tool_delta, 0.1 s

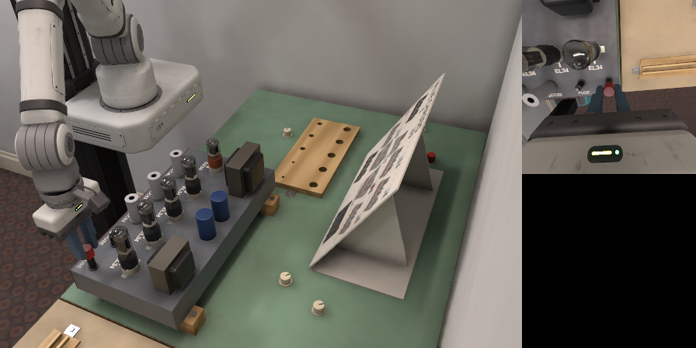R -354 651 623, 0 100 -1, -44 0 -90, 20. Base. Camera 795, -3 62 78, 100 6 0

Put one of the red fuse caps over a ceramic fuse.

R500500502500500500494 B500500500
